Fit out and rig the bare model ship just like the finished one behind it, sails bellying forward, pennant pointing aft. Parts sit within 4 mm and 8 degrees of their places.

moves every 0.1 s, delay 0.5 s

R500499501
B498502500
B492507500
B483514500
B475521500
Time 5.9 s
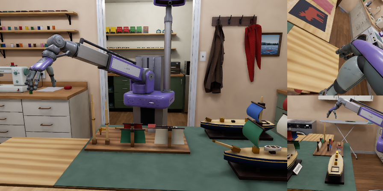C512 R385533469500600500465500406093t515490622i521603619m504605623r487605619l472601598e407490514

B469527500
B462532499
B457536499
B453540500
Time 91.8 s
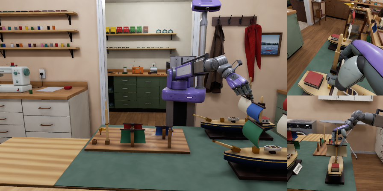C512 R628546480553585493492496400010t515526622i515569623m507535583r492530575l482532567e595511537

R446507500499517499500m500500501
R446508499499518499500
R446509499500518499500
R445509499500518500500
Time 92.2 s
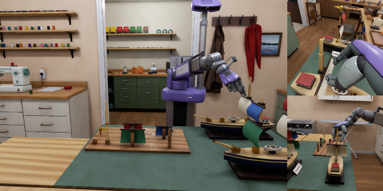C512 R616543480552584487482496402012t515526622i515569623m506536586r491531578l482532570e586509540

R446509499499518500500
R446510499499519499500
R446510499500518499500
R446510498499518500500
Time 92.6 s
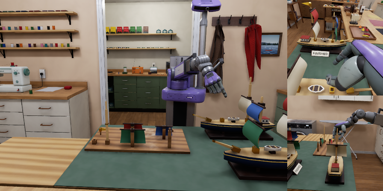C512 R593546480549583473458496409012t515526622i515569623m506536587r491531578l482532570e575513545

R446509498499518500500
R446510499500518499500
R446510498500519499500
R446510498499519500500
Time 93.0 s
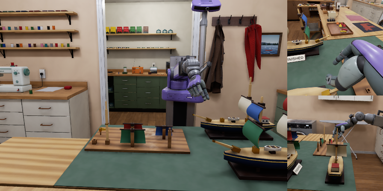C512 R570550479542582461436496424012t515526622i515569623m506536587r491531578l482532570e564517547

R446509498499518500500
R446509498499518499500
R447510498499518499500
R447510497500519499500
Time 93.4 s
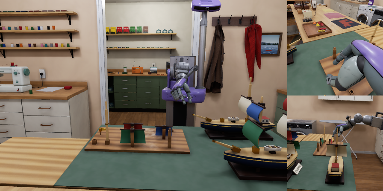C512 R546555478532581451418497443012t515526622i515569623m506536587r491531578l482532570e554521546

R446510497500519500500
R447510497500518500500
R451510496499517499500
R457511496499515499500
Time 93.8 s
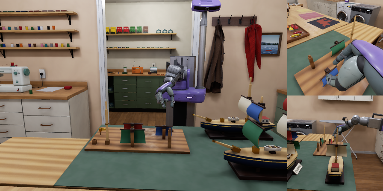C512 R523559477519580443406498466012t515526622i515569623m506536587r491531578l482532570e543525542

R468510496500511500500
R479508495500507500500
R490508494500504500500
R497508494
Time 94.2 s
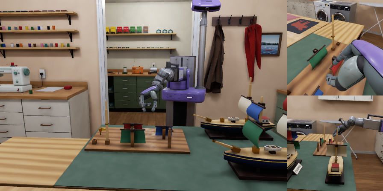C512 R500563476505579439400500492012t515526622i515569623m506536587r491531578l482532570e531528535

R500504497
hold
hold
R500499501
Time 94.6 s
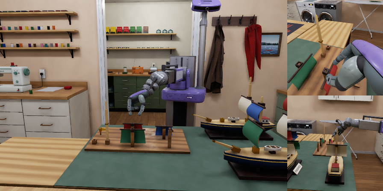C512 R487568474497579439400501506012t515526622i515569623m506536587r491531578l482532570e525531529

hold
hold
hold
hold
R500502499
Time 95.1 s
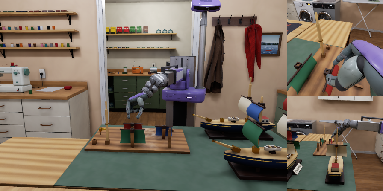C512 R487570472496579439400500507012t515526622i515569623m506536587r491531578l482532570e525533528

R500506496499500501500
R499511492
R499514491
R499512492
R499508494
hold
R500500500
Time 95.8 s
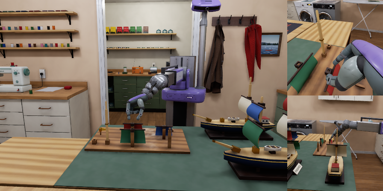C512 R487573470496579438400500507012t515526622i515569623m506536587r491531578l482532570e526535526

hold
hold
Rt500502500
Rt500505500i500497500
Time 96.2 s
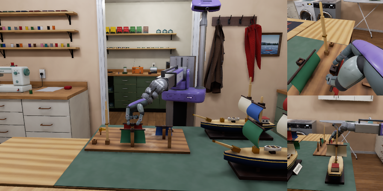C512 R486577467496579438400500507012t515526622i515569623m506536587r491531578l482532570e525539523

Rt500509500i501494500
Rt500507500i501491499
Ri501496500
Rt500504500i500501500
Rt500502499i500496500r500500499l501500500
Rt500508497i501490498m500499497r500499496l501500498
Rt501512495i502484496m500498496l502499496
